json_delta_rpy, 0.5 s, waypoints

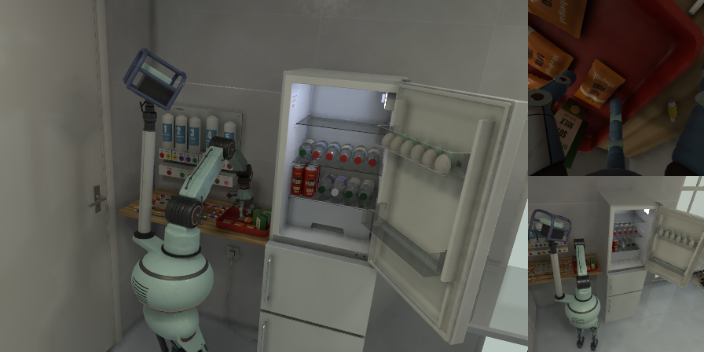R 559 201 33, 3 -11 -99, 89 46 -3, 110, tips 0 -70 147, 97 56 127, -7 4 147. Base. Camera -897 -1217 925, 71 63 -31, 68 -73 7

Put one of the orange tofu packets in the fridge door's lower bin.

{"arm": {"position": {"x": -0.4, "y": -0.9, "z": -15.9}, "rotation": {"roll": 0.1, "pitch": -0.1, "yaw": 0.0}, "thumb": {"thumb_x": 0.0, "thumb_y": 0.6, "thumb_z": 0.5}, "index": {"index_x": 0.5, "index_y": 0.2, "index_z": -0.6}, "middle": {"middle_x": -0.6, "middle_y": 0.8, "middle_z": -0.3}}, "base": {"forward": -0.1, "left": 0.0, "turn_left": 0.0}}
